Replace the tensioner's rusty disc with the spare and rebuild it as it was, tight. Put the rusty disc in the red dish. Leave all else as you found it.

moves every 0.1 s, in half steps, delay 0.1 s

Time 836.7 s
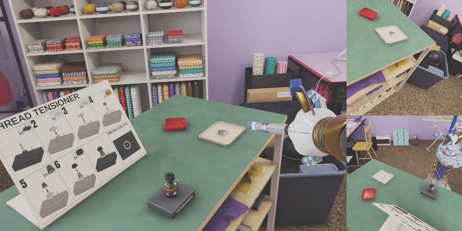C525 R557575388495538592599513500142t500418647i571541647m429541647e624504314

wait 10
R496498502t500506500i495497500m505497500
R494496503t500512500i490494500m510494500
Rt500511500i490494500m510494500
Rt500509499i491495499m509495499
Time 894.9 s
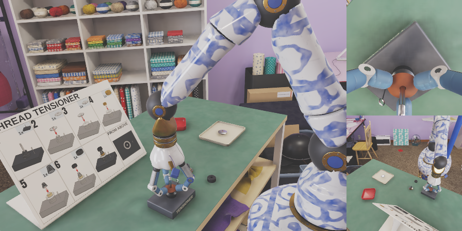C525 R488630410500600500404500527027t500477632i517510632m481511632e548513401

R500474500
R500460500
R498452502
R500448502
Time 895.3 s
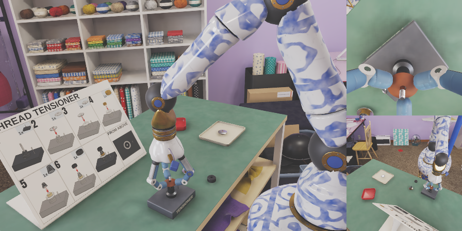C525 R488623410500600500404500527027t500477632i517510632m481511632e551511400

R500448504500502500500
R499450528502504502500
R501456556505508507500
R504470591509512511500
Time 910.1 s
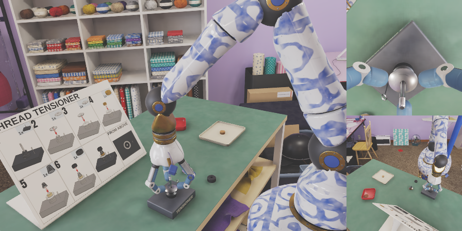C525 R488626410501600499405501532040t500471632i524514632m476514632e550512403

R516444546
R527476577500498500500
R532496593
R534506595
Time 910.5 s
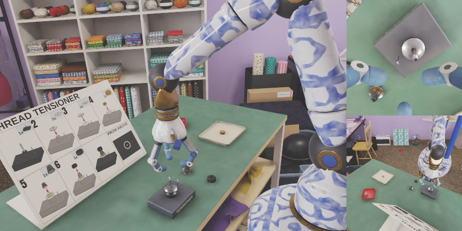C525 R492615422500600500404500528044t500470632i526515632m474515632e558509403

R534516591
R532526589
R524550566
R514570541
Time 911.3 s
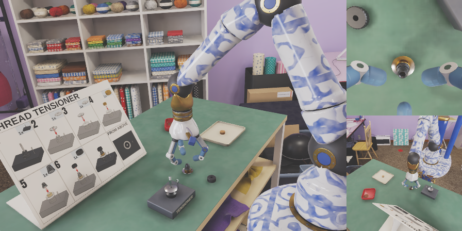C525 R500631446501600500404501528044t500470632i526515632m474515632e554515417

hold
hold
R500510498
R500520496
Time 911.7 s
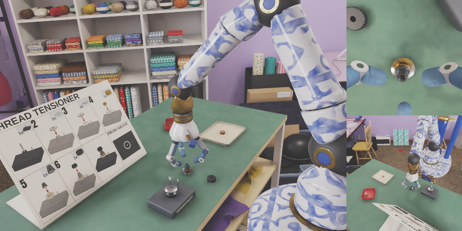C525 R500631446500600500404500528044t500470632i526515632m474515632e554515417

R500530496
R500536498
R500532500
R500522498
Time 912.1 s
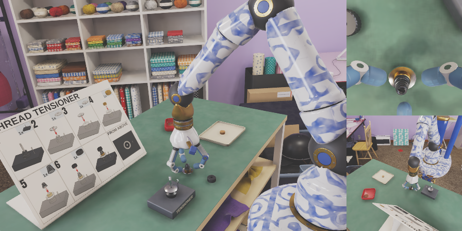C525 R500638445501600500404500528044t500470632i526515632m474515632e551518419

R500510498
R500502500
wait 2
Rt500503500i496498500m504498500
hold
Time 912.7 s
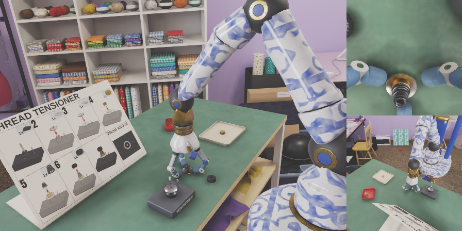C525 R500641445500600500404500528044t500470632i526515632m474515632e550519421

Rt500504500i496498500m504498500
Rt500505500i496497500m504497500
Ri496497500m504497500
Rt500503500i496497500m504497500
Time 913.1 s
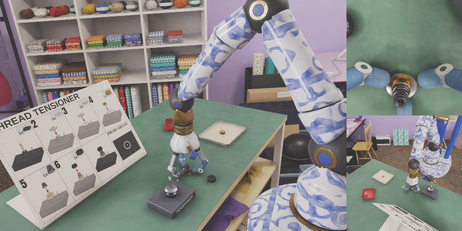C525 R500641445500600500404500528034t500474632i521513632m478513632e550519421

Rt500498500i496498500m500500501
Ri496498500m499501500
Ri496498500
Rt500502500i499499499m503499499
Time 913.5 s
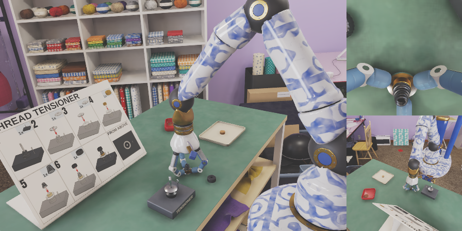C525 R500641445500600500404500528029t500475632i517510633m480511633e550519421

Rt500503499i499499498m504498498
Rt500504499i499500498m504497498
hold
hold
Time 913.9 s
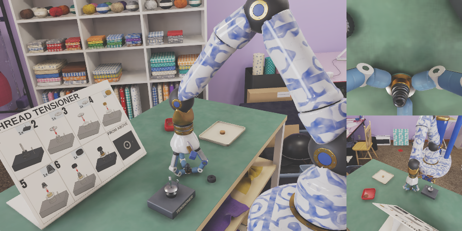C525 R500641445500600500404500528028t500475633i516509632m481512632e550519421

Ri498499499
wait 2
R500490500i499500500m503497499
R500476500t500502499
R500456500
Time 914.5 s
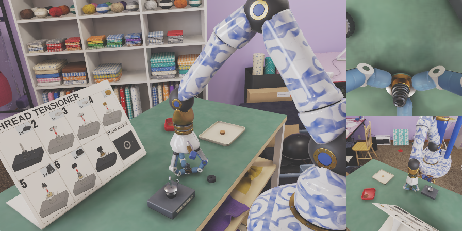C525 R500640445500600500404500528028t500475633i516509632m481512632e550519420

R498442500
R495430490
R492428477
R485432463
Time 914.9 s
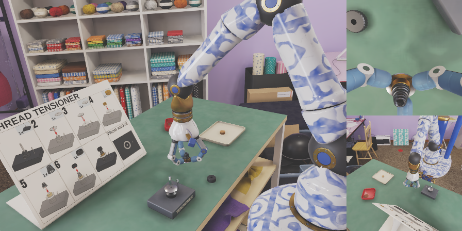C525 R500628444500600500404500528028t500475633i516509632m481512633e555514415

R479442448
R474456435m502498499
R472468427
R473480425
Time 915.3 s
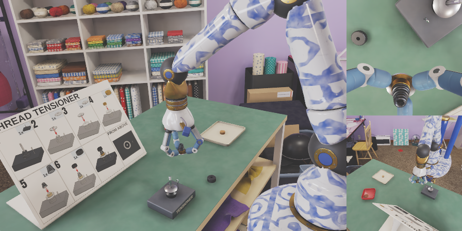C525 R495615433500600500404500528028t500476633i516509632m481512633e559510406

R472492427
R474500433
R479504444
R484510456
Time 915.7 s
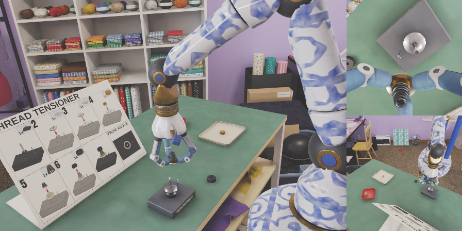C525 R490613417500600500404500528028t500476633i516509632m481512633e558509401

R489514471
R493516485
R498516496
R500510500
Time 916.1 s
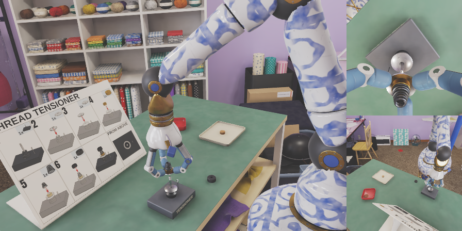C525 R487616410501600500404501528028t500476633i516509632m481512633e555510400

hold
hold
R502506500
R504512498
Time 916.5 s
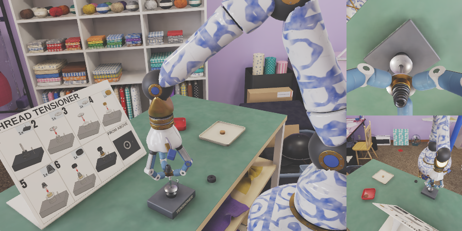C525 R487617410500600500404500528028t500476633i516509632m481512633e554510401

R504514498
R502510500
hold
hold
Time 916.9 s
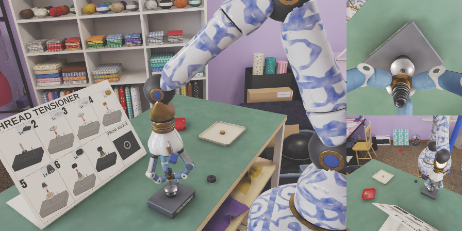C525 R488620410500600500404501528028t500476633i516509632m481512633e554510401

hold
R500512500
R500524500
R500530500
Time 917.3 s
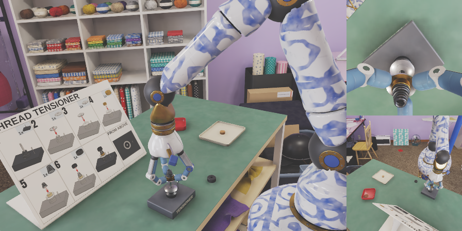C525 R488622410500600500404500528028t500476633i516509632m481512633e553511402

R500532500
R502524500
R500512500
hold
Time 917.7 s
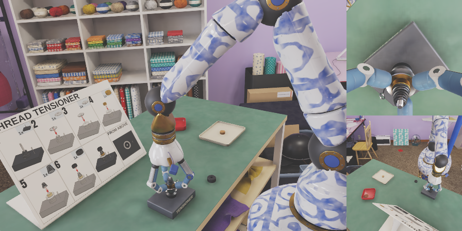C525 R488628410501600500404501528028t500476633i516509632m481512633e550512404

R500500500
hold
hold
R500500500500502500500t500501500m501499499
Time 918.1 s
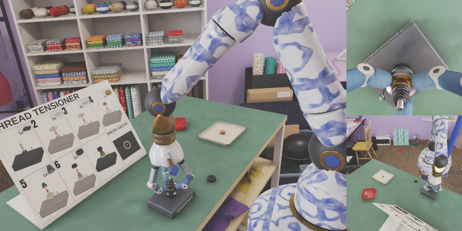C525 R488628410500600500404500528028t500476633i516509632m481512633e549513404

R500500500500504500500t500500501i499500500m501500500
R500500500500504500500t500499500i501501500m499501500
R500500500500504500500t500498500i502501500m498501500
R500500500500504500500t500497499i503502499m497501500
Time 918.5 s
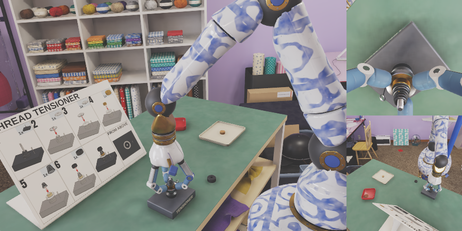C525 R488628410500600500405500531029t500475633i517510632m480513633e549513404

R500496500500504500500t500495500i507504500m495502500
R500482500i508505500m495502500
R502464500500496500500
R509442507500488500500
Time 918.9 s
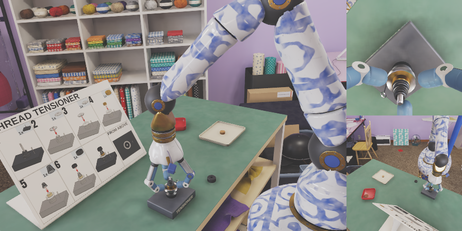C525 R488625410500600500405500532041t500470633i524514632m476515633e550512403

R517432514500480500500
R524454518500462500500
R530482521498444498500
R538498527498438498500
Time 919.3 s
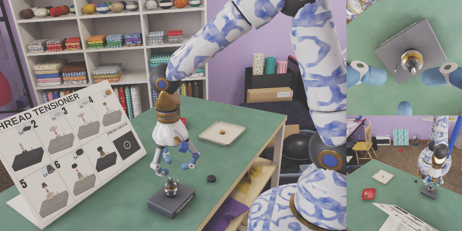C525 R493614414500600500400500503044t500470633i526515632m475515633e560508399

R543504530498438500500
R545504530500438500500
R545504532500436500500
R545504532500436500500
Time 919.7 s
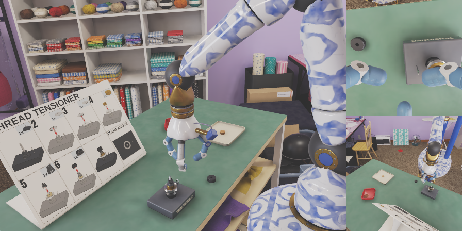C525 R502615421500600500410500457044t500470633i526515632m475515633e566506398

R543504530500436500500
R542504528500436498500
R538506527500436498500
R532508523500438500500
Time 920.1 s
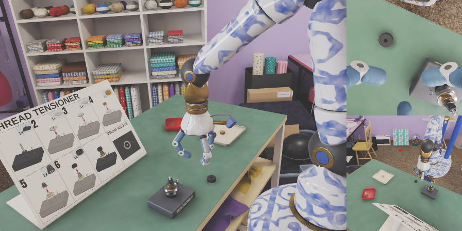C525 R511616427500600500436500423044t500470633i526515632m475515633e569506397

R526516518500442500500
R528542519500460500500
R528566521500480500500
R519562512e486514549
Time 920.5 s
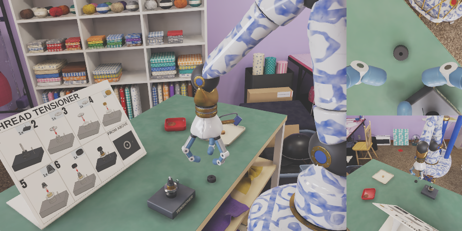C525 R517623431500600500467500406044t500470633i526515632m475515633e569506399

R508546503e488512539
R502522500500500500500
R500506498
hold
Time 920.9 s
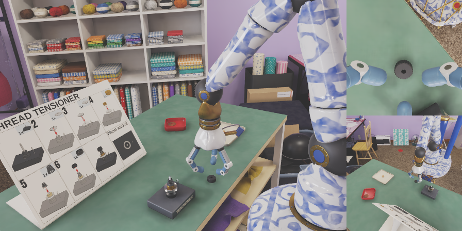C525 R519631432500600499469499405044t500470633i526515632m475515633e567508407

hold
R500510500i498499501m503498500
R502522498t500503500i496497501m504497500
R502532498i496497500
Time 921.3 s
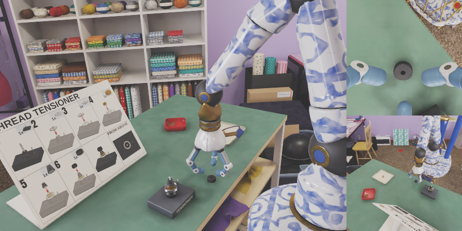C525 R519634432500600499468500405041t500470633i524514633m476514633e566509409

R502536498t500505500
R502530500t500502499i498499499m502499499
R502522500t500502500i499500500m500500499
R500512500
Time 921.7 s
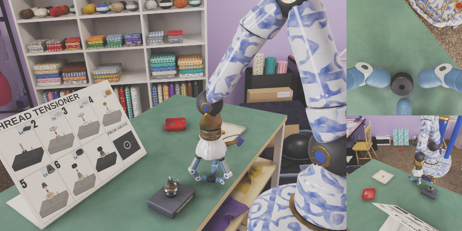C525 R519640432500600499468499405034t500474632i521512633m479512632e562511413

Rm499500500
hold
hold
Rt500505500i496497500m504498501
hold
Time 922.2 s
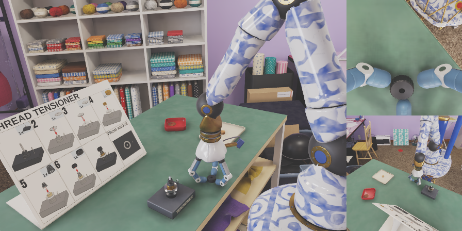C525 R519641432500600499468500405032t500476633i521512633m479512632e562512414

Rt500505500i495497500m504498500
Rt500504500i495497500m505498500
Ri495498500m502499500
Rt500499499i499499499m502499499
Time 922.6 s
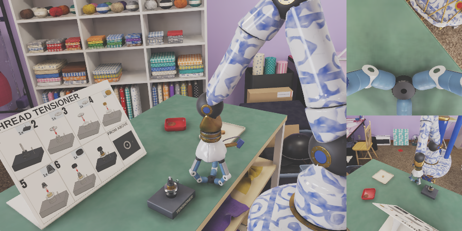C525 R519641432500600499468500405023t500480633i516509633m482510633e562512414

Rt500501498i496498497m504497497
Rt500503497i495497496m506496496
hold
Rm505498497
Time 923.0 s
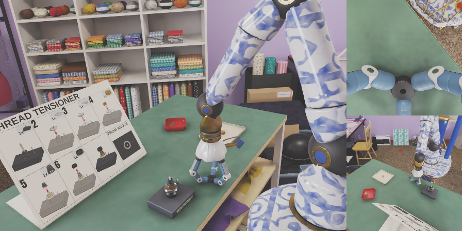C525 R519641432500600499468500405022t500480632i516509632m483509633e562512414

hold
hold
R500482500
R500462500
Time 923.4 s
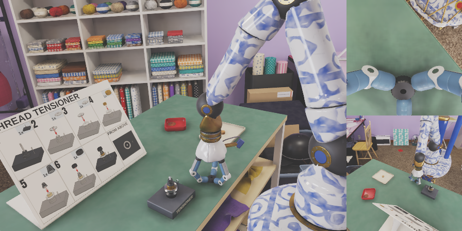C525 R519640432500600499468500405022t500480632i516508632m483510632e562512414

R498434498
R494412497500498500500
R481410488500490500500i495497497m505497497
R468424479500476498500t500504498i494497496m506496496
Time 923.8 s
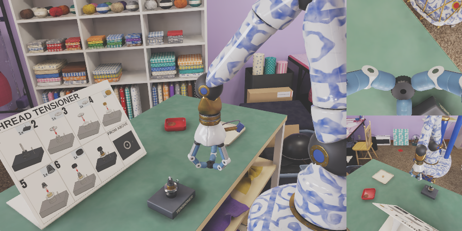C525 R518625431500600500470500405022t500480632i516508632m483510632e569507403

R462450477498452498500
R462470477498432500500
R458482472498424502500
R453488468498422500500
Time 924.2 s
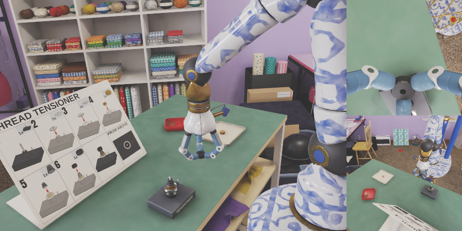C525 R509614425500600500517500401021t500480632i515508632m483509632e570506397

R449492465498422500500
R447492465498422502500
R445492463498422502500
R445494463500424500500
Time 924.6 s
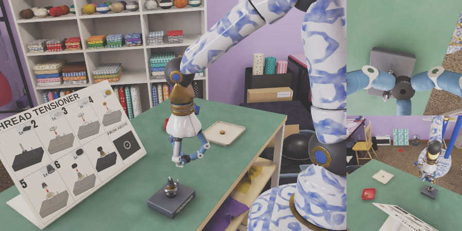C525 R499613418501600500564499423021t500480632i515508632m483509632e566507401

R453500470500430502500
R466508477498440502500
R477522486498466502500
R487530491
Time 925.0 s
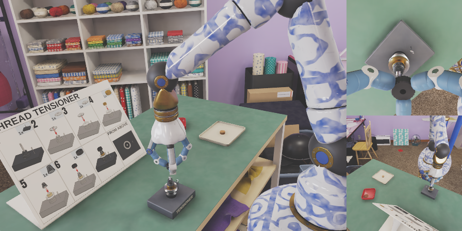C525 R489614411501600500593499464021t500480632i515508632m483509632e559510408

R496520496500500500500t500503499i496497498m505497497
R500506498t500502499i497498498m504497498
hold
hold
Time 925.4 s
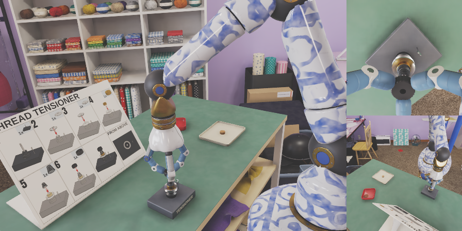C525 R489617410501600500593499464022t500480632i516508632m483509632e557511409

R500504502
R502510502
R502514500
R500512500
